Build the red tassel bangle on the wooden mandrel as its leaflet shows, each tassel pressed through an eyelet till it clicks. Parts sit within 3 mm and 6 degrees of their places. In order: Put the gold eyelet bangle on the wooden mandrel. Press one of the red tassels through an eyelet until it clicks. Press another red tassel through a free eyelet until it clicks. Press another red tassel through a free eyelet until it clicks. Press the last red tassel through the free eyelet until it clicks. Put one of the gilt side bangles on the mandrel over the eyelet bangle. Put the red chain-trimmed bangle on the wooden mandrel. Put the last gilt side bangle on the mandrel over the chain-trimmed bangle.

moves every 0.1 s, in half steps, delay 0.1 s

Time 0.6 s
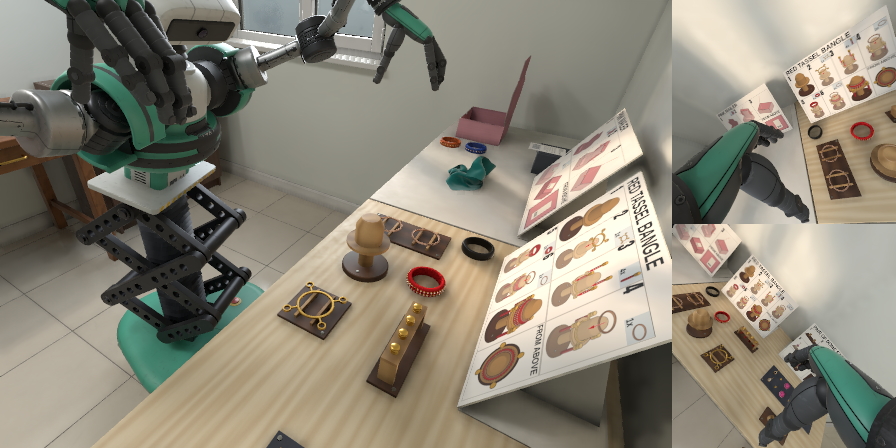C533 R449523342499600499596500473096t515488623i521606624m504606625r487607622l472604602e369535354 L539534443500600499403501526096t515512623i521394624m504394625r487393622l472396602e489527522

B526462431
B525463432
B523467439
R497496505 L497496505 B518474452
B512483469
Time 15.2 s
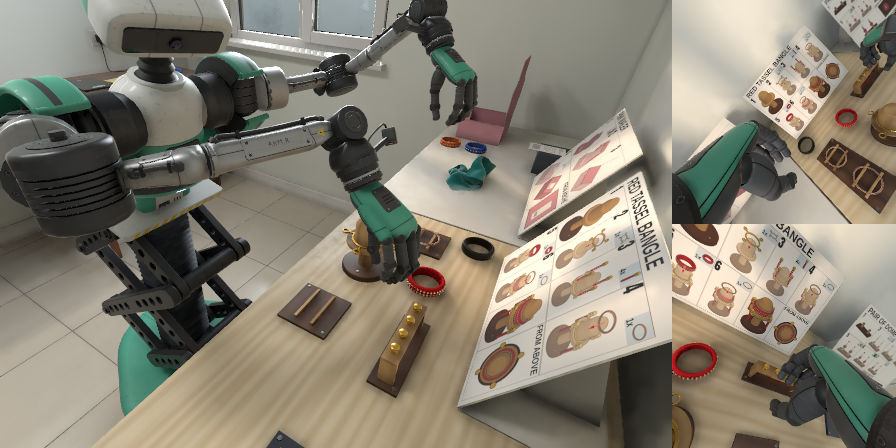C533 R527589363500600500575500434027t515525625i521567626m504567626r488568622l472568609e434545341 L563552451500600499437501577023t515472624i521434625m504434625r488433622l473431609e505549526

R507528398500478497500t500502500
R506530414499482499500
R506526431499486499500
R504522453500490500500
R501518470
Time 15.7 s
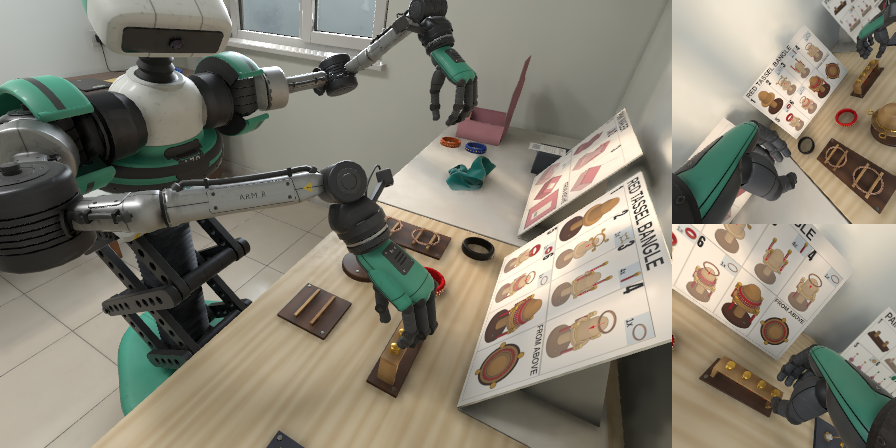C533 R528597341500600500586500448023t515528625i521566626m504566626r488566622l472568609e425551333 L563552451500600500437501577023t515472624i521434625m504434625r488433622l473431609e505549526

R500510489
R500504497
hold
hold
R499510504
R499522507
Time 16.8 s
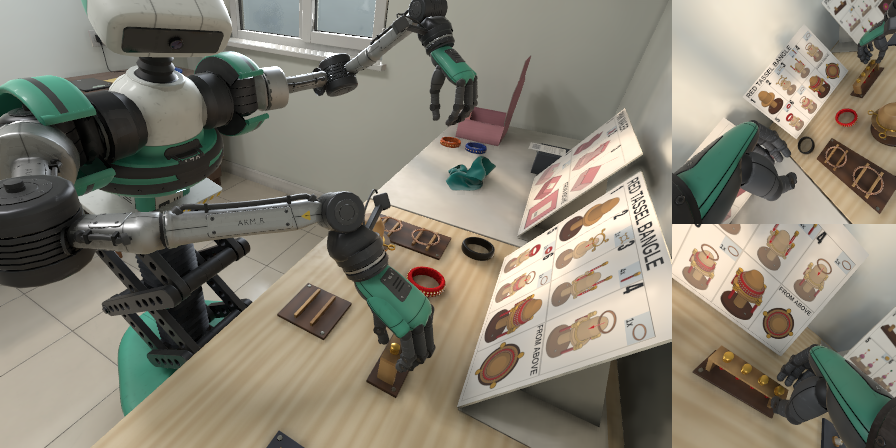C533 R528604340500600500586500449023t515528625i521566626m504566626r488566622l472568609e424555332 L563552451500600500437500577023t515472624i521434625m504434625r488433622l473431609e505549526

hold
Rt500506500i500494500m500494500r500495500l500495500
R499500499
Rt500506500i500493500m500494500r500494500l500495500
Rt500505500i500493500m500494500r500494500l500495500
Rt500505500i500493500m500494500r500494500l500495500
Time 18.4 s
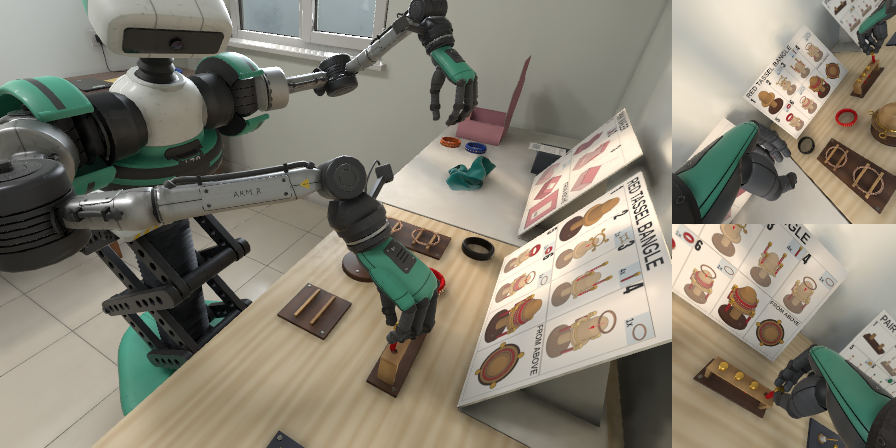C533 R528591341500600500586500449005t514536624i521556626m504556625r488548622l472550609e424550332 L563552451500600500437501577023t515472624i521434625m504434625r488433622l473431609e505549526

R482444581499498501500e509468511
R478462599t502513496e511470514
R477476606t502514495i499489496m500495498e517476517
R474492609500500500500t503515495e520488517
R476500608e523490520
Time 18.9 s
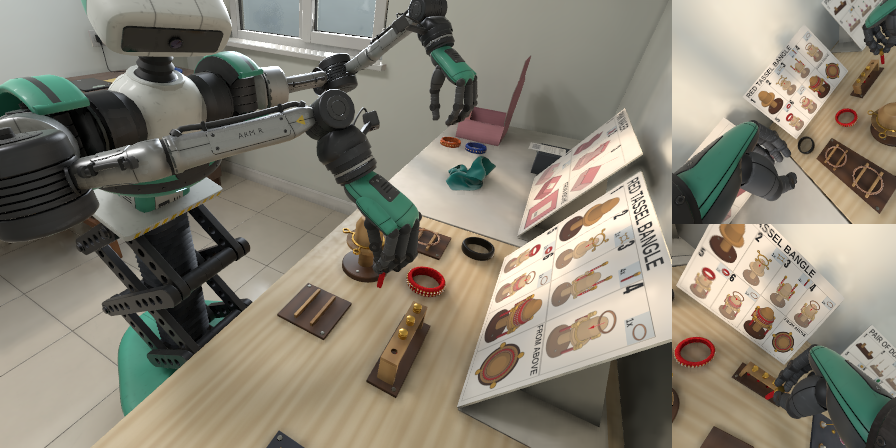C533 R523580363500600499586499450004t515536624i521556626m504556625r488548622l472550609e426543335 L562552451500600500437500577023t515472624i521434625m504434625r488433622l473431609e505549526

R477506606e529490525
R478510602e531492528
R480516589e530496527 L499500501
R484518571
R488518547
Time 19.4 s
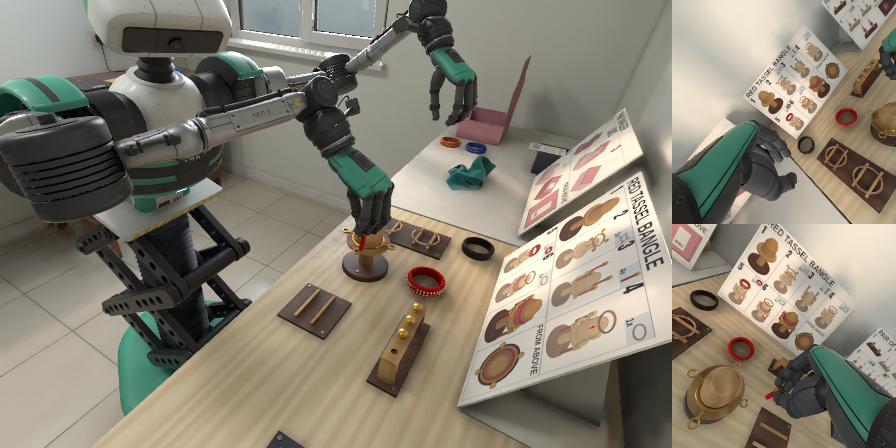C533 R518583387500600499586499450004t515536624i521556626m504556625r488548622l472550609e433541341 L563552451500600500437500577023t515472624i521434625m504434625r488433622l473431609e505549526

R492516528
R496510513
hold
hold
hold
R500506500504500493500
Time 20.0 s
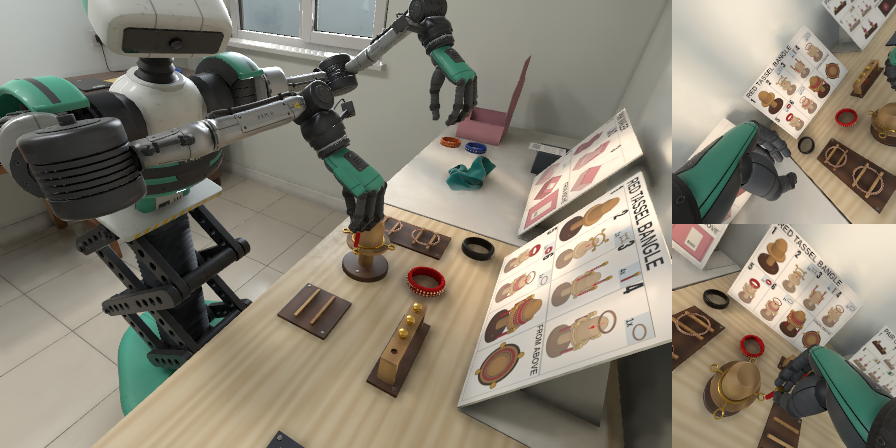C533 R517586393500600499586499450004t515536624i521556626m504556625r488548622l472550609e436542344 L563552451500600500437501577023t515472624i521434625m504434625r488433622l473431609e505549526

R499512501506500486500
R496518501506500489500
R496518501503500494500
R499520501
R499524501
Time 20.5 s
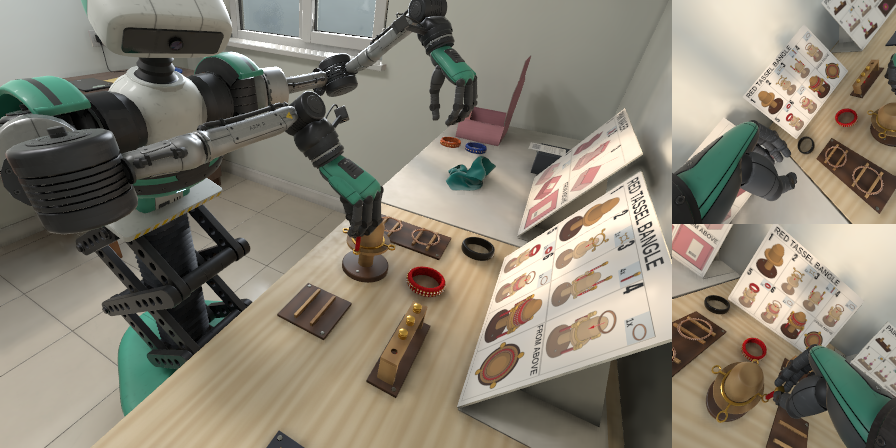C533 R516589393507600502586495450004t515536624i521556626m504556625r488548622l472550609e434544341 L562552451500600500437500577023t515472624i521434625m504434625r488433622l473431609e505549526

R500532500
R497536500
R499534499e501508501
R499530501
R500516500
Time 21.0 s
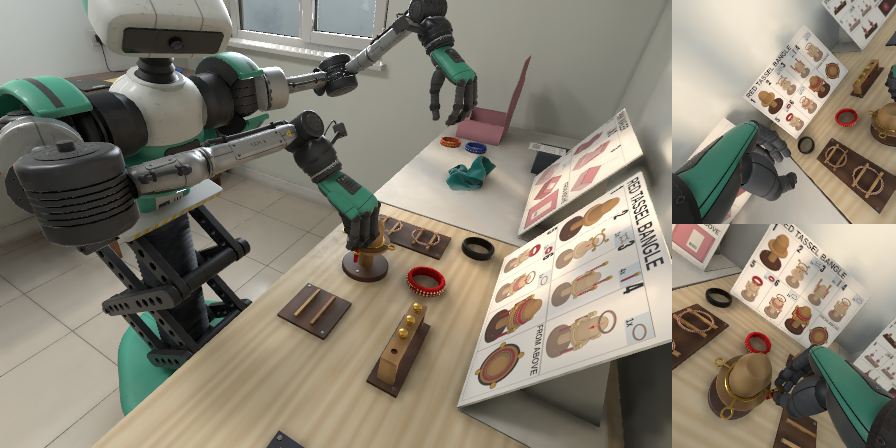C533 R516596393507600502586495450004t515536624i521556626m504556625r488548622l472550609e434548341 L563552451500600500437500577023t515472624i521434625m504434625r488433622l473431609e505549526

R499508501
hold
hold
hold
R497502497
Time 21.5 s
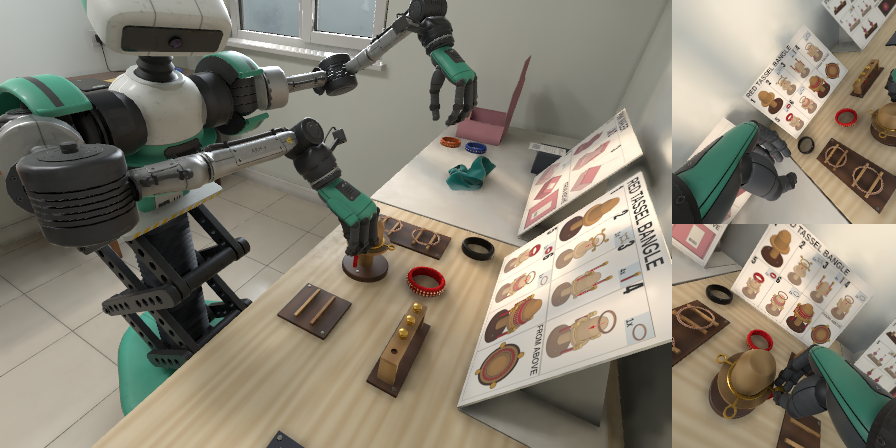C533 R516599393507600502586495450004t515536624i521556626m504556625r488548622l472550609e434548341 L563552451500600500437500577023t515472624i521434625m504434625r488433622l473431609e505549526

R497506494
R497510494
R497514497
R497520497500500500500
R497524497
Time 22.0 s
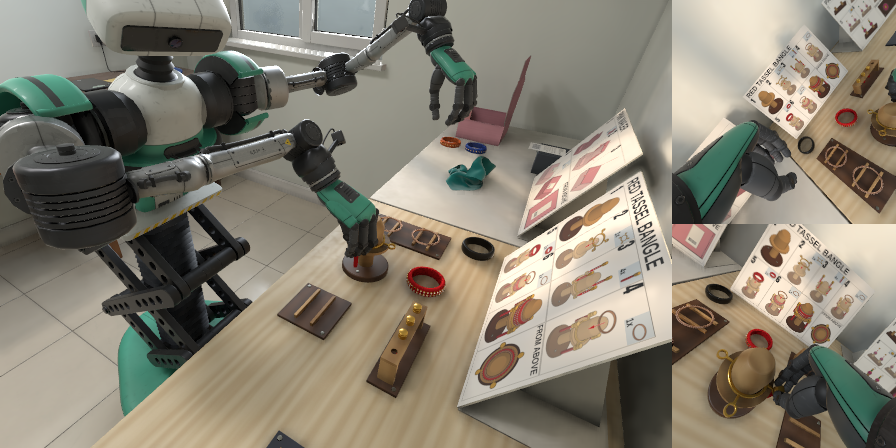C533 R516600393508600502586494450004t515536624i521556626m504555625r488548622l472550609e434549340 L562552451500600500437501577023t515472624i521434625m504434625r488433622l473431609e504549526

R499526496
R499528496
hold
hold
R499516496
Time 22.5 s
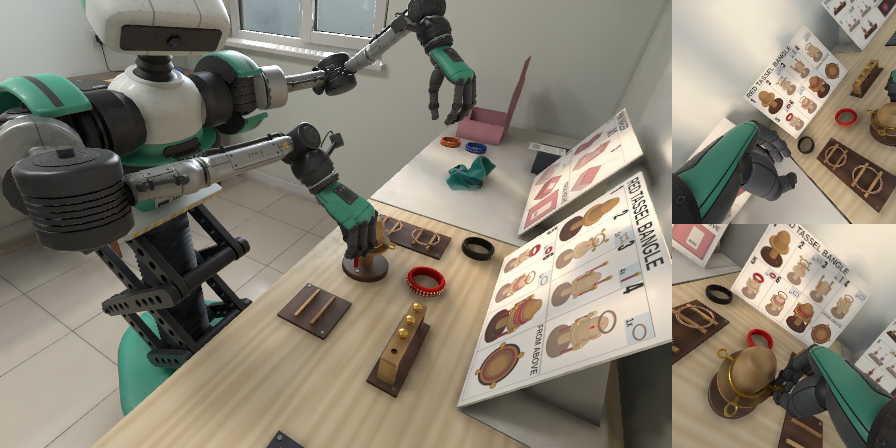C533 R516601393509600503586493450003t516537624i521556626m504555625r488548622l472550609e434549340 L562552452500600499437501577023t515472624i521434625m504434625r488433622l473431609e504549526

R499508499
R501502501
R501496501
R501496501
hold
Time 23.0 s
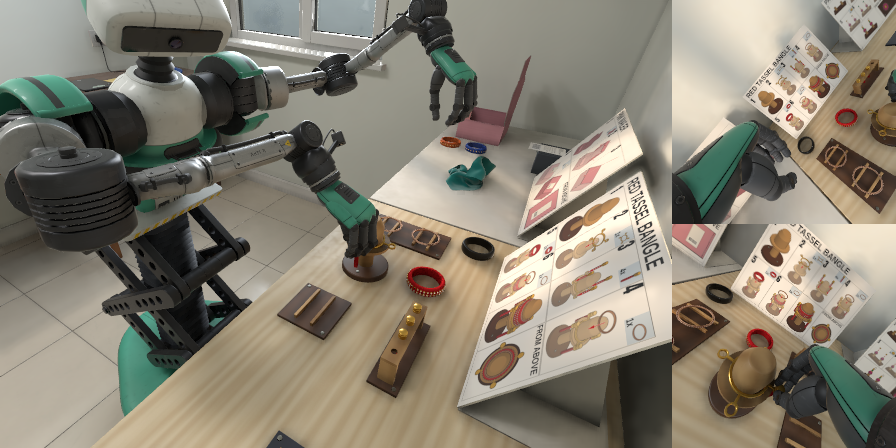C533 R516600393508600503586495450004t515537624i521556626m504555626r488548622l472550609e434549340 L562552451500600500437500577023t515472624i521434625m504434625r488433622l473431609e505549526

hold
hold
hold
R500498500t501509498i499493498m500497499
Rt500502500i500499500m500499500
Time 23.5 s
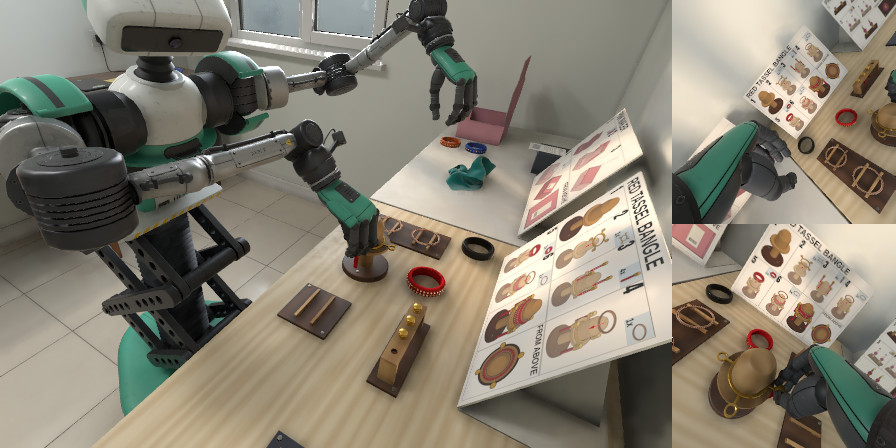C533 R516600393508600502586495450004t515537624i521556627m504555625r488548622l472550609e434549341 L562552451500600500437501577023t515472624i521434625m504434625r488433622l473431609e505549526

R500496500t500499500i500501500m500501500r500501500l500501500
R500494500t500499500i500501500m500502500r500502500l500502500
R500484500t500498499i500502499m500502499r500503500l500503500
R501474496500502500500t500498500i500502500m500503500r500503500l500503500
R510468470499506501500t500493499i500510499m500508500r500511500l500510500
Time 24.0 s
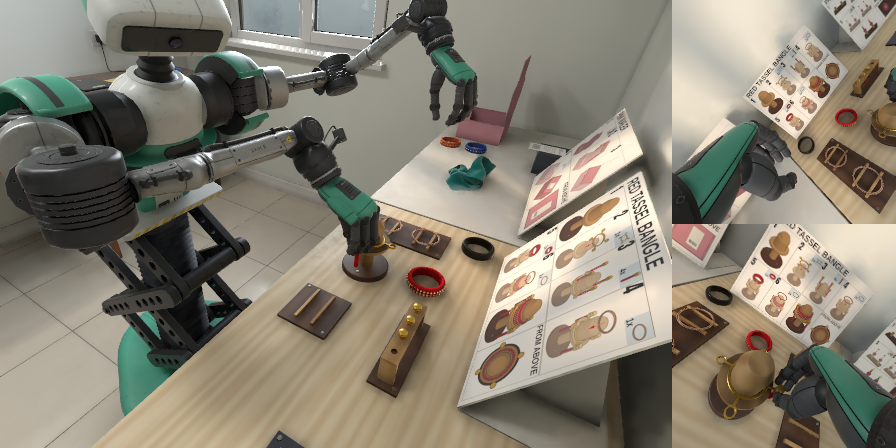C533 R516598393508600502586495450009t515534624i522559626m503558625r488551622l472553609e434549341 L563552451500600500437500577023t515472624i521434625m504434625r488433622l473431609e505549526

R521470442500512503500t500492500i499508499m501508500r500517501l500513500e489484492
R530482415499518504500t500495500i499505499r500513500e487488490
R534494402499522504500l500507500e493498493
R537500396499524504500i500499500r500501499e496502496
R537506396500526506500t500501500e500504500
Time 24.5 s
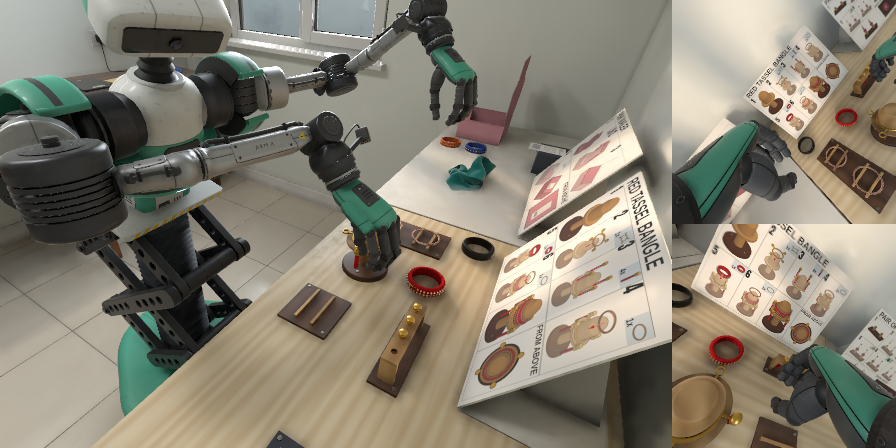C533 R523593375505600501579497438024t515527624i521567626m504566625r488567622l472567609e432546339 L563552451500600500437501577023t515472624i521434625m504434625r488433622l473431609e505549526

R534508399499524504500l501501500
R532512405499522504500
R529516419497518503500
R523518436499512501500
R515518459499508501500
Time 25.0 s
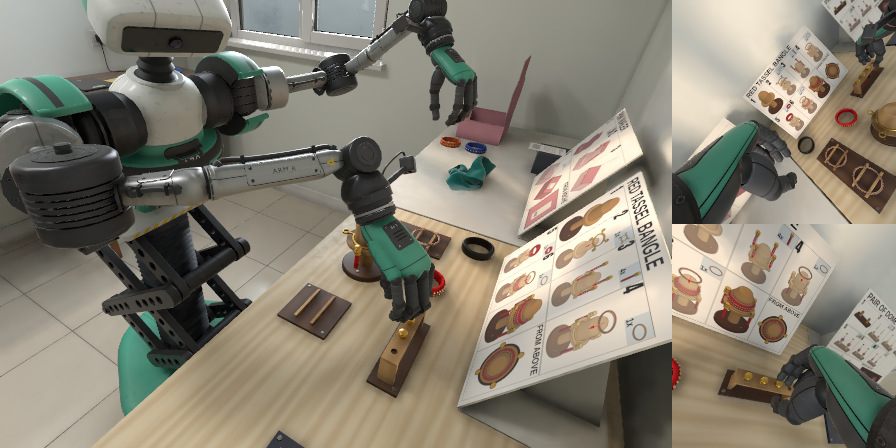C533 R531596352500600500566500425023t515528624i521566626m504566625r488566621l473568609e434548340 L563552451500600500437500577023t515472624i521434625m504434625r488433622l473431609e505549526

R508514474
R503510489
R501504496
hold
hold
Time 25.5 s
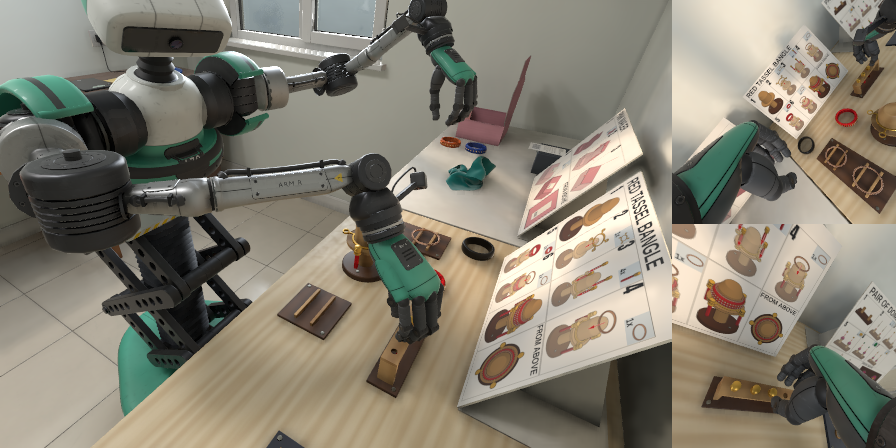C533 R533598347500600500564500423023t515528624i521566626m504566625r488566621l473568609e435550341 L562552451500600500437501577023t515472624i521434625m504434625r488433622l473431609e505549526

hold
R500510500500502500500
R500522500
R500528500
R500524500e500504500
R500516500
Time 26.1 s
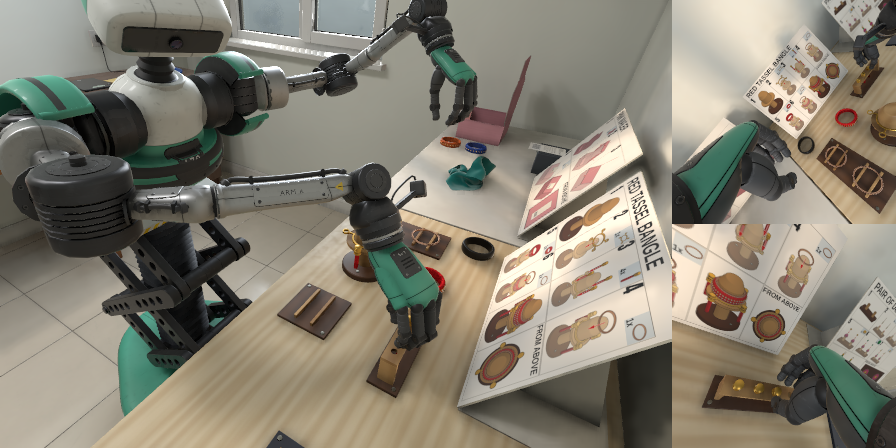C533 R533602347500600500563500422023t515528624i521566626m504566625r488566621l473568609e435552341 L563552451500600500437500577023t515472624i521434625m504434625r488433622l473431609e505549526

hold
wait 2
R499500499t500505500i500494500m500495500r500495500l500496500
R499502499
Ri500494500m500495500r500495500l500495500
Rt500504500i500494500m500495500r500495500l500495500
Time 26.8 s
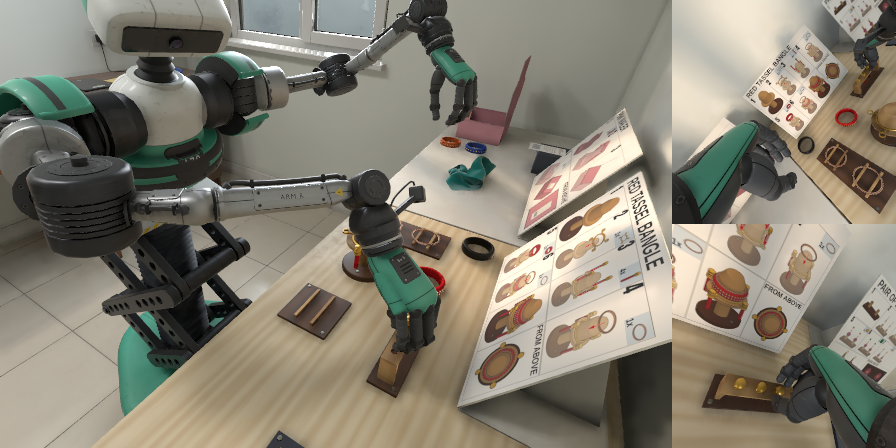C533 R533604346500600500563500422016t515531624i521562626m504562625r488563622l473565609e435552341 L563552451500600500437500577023t515472624i521434625m504434625r488433622l473431609e505549526

Rt500504500i500494500m500495500r500495500l500496500
Rt500504500i500493500m500495500r500495500l500495500
Rt500499500i500498499m500495500r500495500l500495500
R497498500t500502500i500496499m500499500r500494500l500495500
R497488500t501509498i500495498m500499499r500494500l500493500
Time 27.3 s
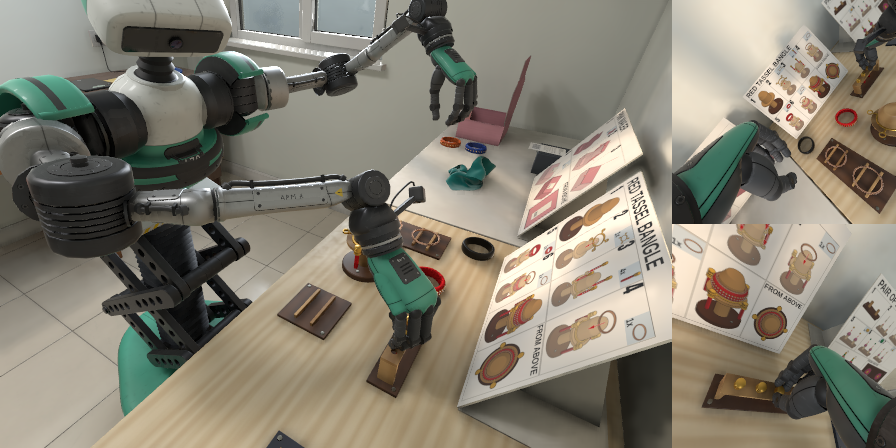C533 R533604346500600500563500422008t515533625i521556627m504556626r488555622l472558609e435552341 L562552451500600500437501577023t515472624i521434625m504434625r488433622l473431609e505549526

R500472500500502500500t501515496i500492498l500495500
R500454500500506500500t501515495i499491497m500497498
R500440503500510500500t501515495i499490497m500495498r500498500l500498500
R497426509500516500500i499489496m500494497
R493418518500522500500t502513496i499489496e514458522
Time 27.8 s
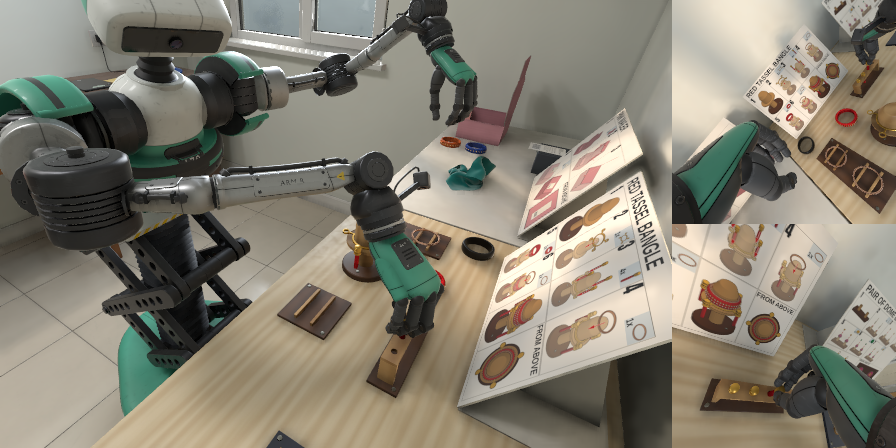C533 R532596346500600500560500420004t515537624i521555626m504557626r487549622l472551609e435549342 L563552451500600500437500577023t515472624i521434625m504434625r488433622l473431609e505549526

R486416540500530500500m501494497
R479420564499534501500t503515495
R474434587499538501500
R471448595499538501500
R468464601501540501500e529464559
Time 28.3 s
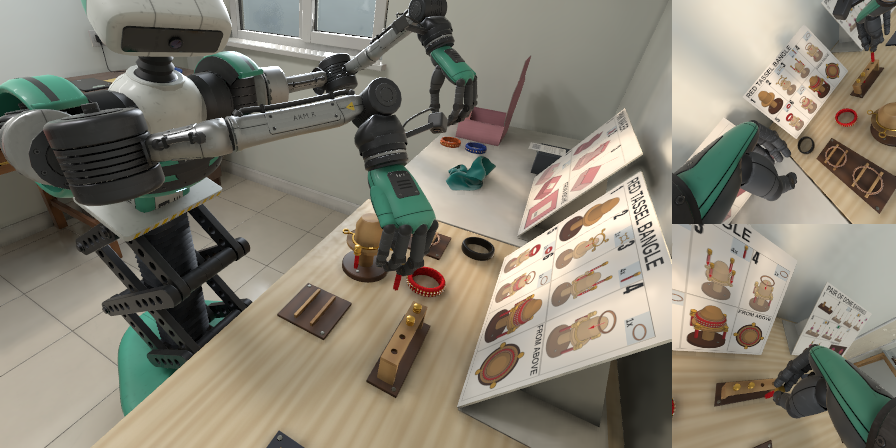C533 R529577358500600499538499407004t515536624i522554626m504557625r487548622l472550609e440539350 L562552451500600500437500577023t515472624i521434625m504434625r488433622l473431609e505549526

R466474601501540501500e525450563
R464484602500540500500e521446573
R466494604499540501500e521462576
R466504606500540503500e523478579
R466516606501540501500e521480582
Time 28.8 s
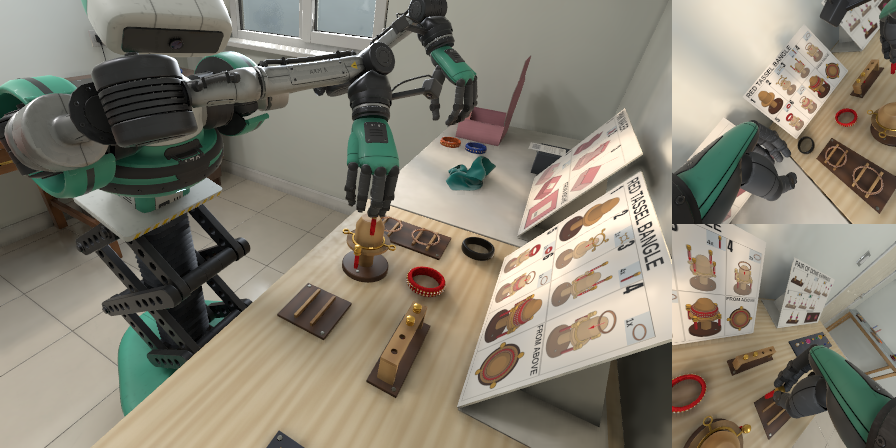C533 R521571383501600499504499400004t515536624i522554626m504557625r487548622l472550609e447528366 L562552451500600500437501577023t515472624i521434625m504434625r488433622l473431609e505549526

R467530602501536501500e515480582
R468542592501532501500e516496572
R477550570501526501500e515512551
R485552547501520501500e516524532
R492544526501512501500e513528513
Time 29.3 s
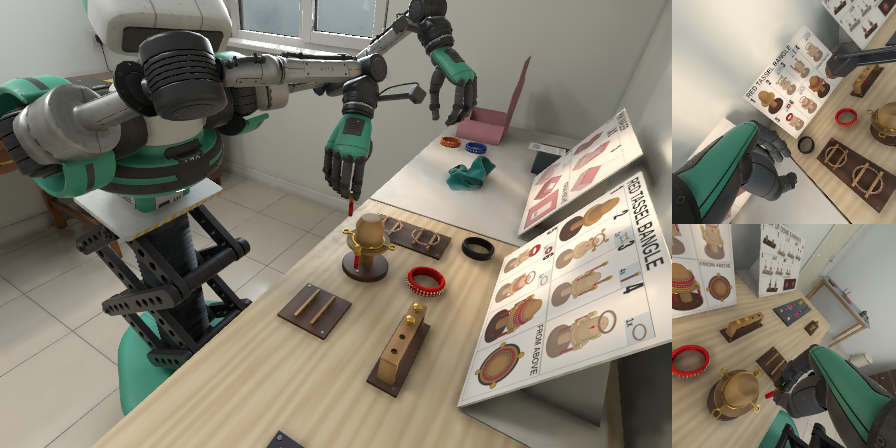C533 R513579407500600499474499403004t515536624i522554626m504557625r487548622l472550609e451526384 L562552451500600500437501577023t515472624i521434625m504434625r488433622l473431609e505549526

R494532511500506500500
R499516501
hold
R500500500
hold
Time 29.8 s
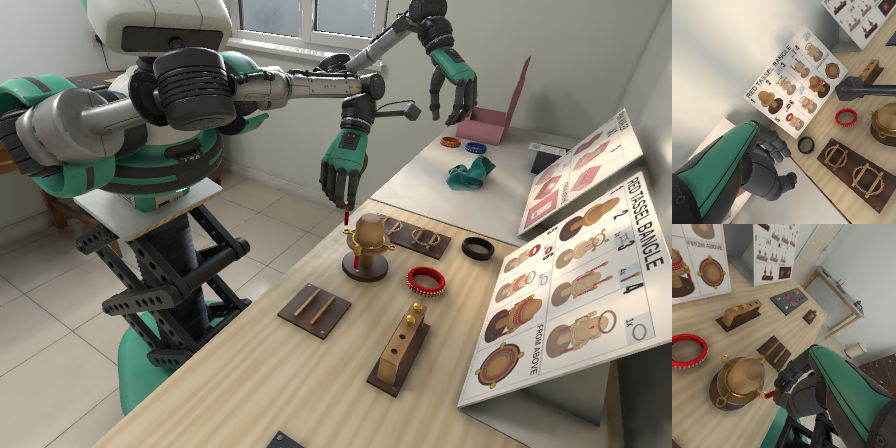C533 R512586410500600499469499405004t515536624i522554626m504557625r487548622l472550609e453531386 L563552451500600500437500577023t515472624i521434625m504434625r488433622l473431609e505549526

hold
R497506497500500497500
R497512494497500494500e500506486
R497516494e504514487
R499516499e506518491
R500522500e504520493
R501526501e506520497
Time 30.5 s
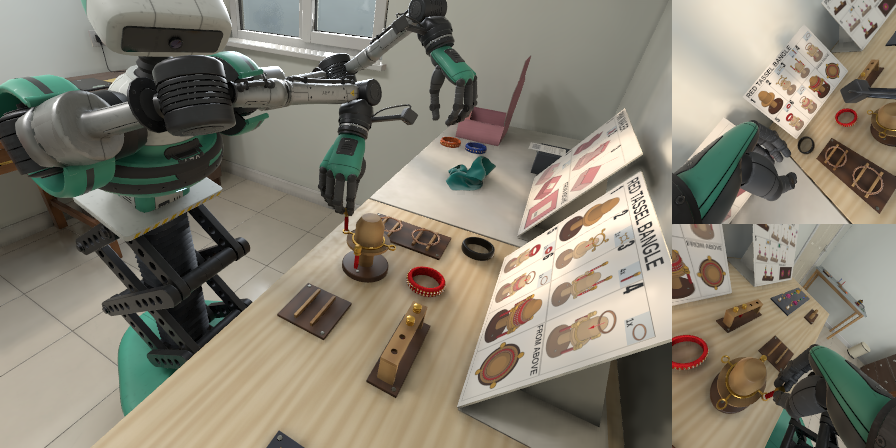C533 R512589410502600498469499405004t515536624i522554626m504557625r487548622l472550609e454533383 L562552451500600500437501577023t515472624i521434625m504434625r488433622l473431609e505549526

R500530503t504515495i498489496e506522497
R499534504e507526499
R499534504e508526500
R500526503e506524497
R501514501
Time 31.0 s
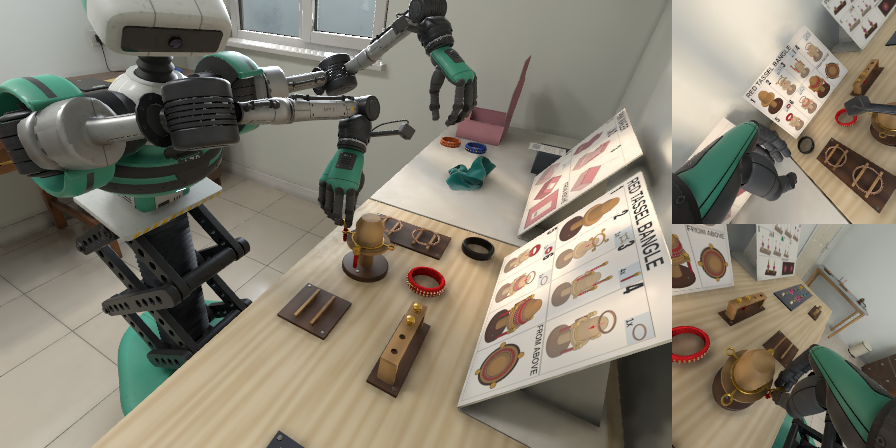C533 R512597410502600498469499405004t516536625i521555626m504556625r487548622l472550609e455539383 L562552451500600500437501577023t515472624i521434625m504434625r488433622l473431609e505549526

R500504500
hold
Rt501515495m500495498
hold
R499500501
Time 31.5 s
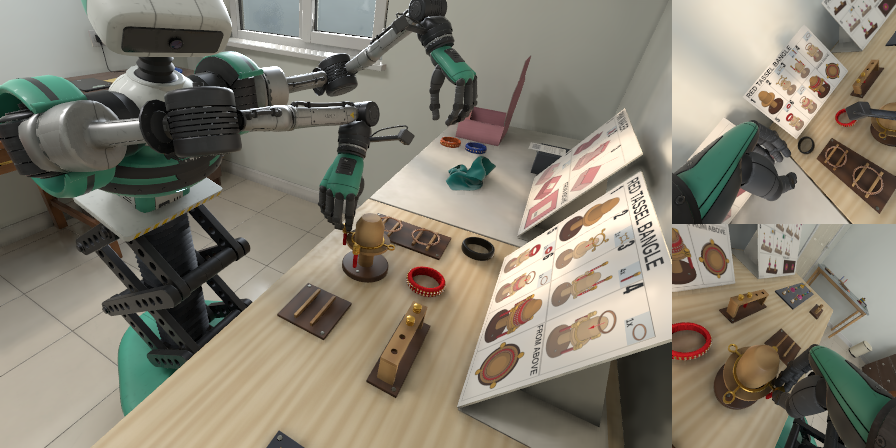C533 R512599410502600498469499405004t516536625i521555626m504556625r487548622l472550609e456541383 L562552451500600500437501577023t515472624i521434625m504434625r488433622l473431609e505549526

R496502501
R494506503
R494512503
R494516503
R494520503e503520494
